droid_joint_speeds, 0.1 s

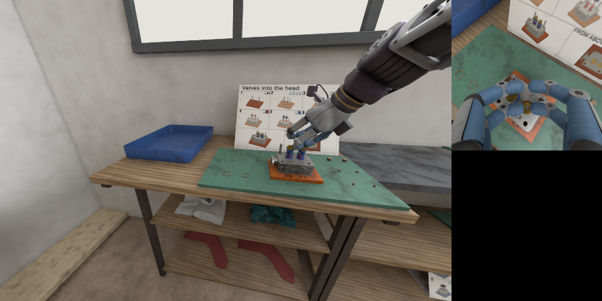R joints 3 -7 112 31 50 35, 771 72 105, 48 36 -80, 61 -79 0, 5, tips 19 -11 131, 18 10 131, -18 12 129, -18 -13 129. Torso joints 55. Base. Camera 313 207 262, 90 17 -40, 18 -98 0

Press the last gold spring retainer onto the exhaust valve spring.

[0.00, 0.00, 0.00, 0.00, 0.00, 0.00, 0.95, 0.000, 0.000, 0.000, 0.000, 0.000, 0.000, 0.000, 0.000, 0.000, 0.000, 0.000, 0.000, 0.000, 0.000, 0.000, 0.00]
